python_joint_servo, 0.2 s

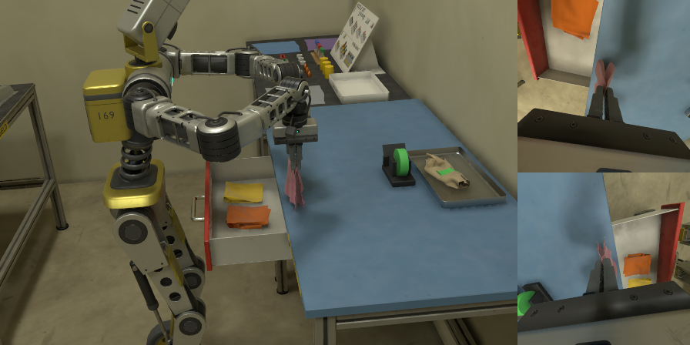R joints 90 56 -85 108 93 -93 -37, 426 -235 1034, 0 5 -100, -100 2 0, 3. L joints 86 -5 -80 73 86 -89 -14, 429 -131 1033, 0 -18 -98, 100 -2 0, 5. Torso joints 462. Base. Camera 239 -1640 1713, 6 90 -44, 99 -9 -6
right.servo_j([1.572, 0.978, -1.483, 1.882, 1.627, -1.619, -0.642])
right.gripper.move(0.003)
left.servo_j([1.502, -0.081, -1.402, 1.274, 1.493, -1.545, -0.248])
left.gripper.move(0.005)
torso.move(0.462)
base.move(0.000, 0.000, 0.000)

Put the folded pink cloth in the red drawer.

right.servo_j([1.558, 1.025, -1.483, 1.975, 1.623, -1.608, -0.598])
right.gripper.move(0.001)
left.servo_j([1.504, -0.067, -1.433, 1.362, 1.505, -1.533, -0.171])
left.gripper.move(0.007)
torso.move(0.464)
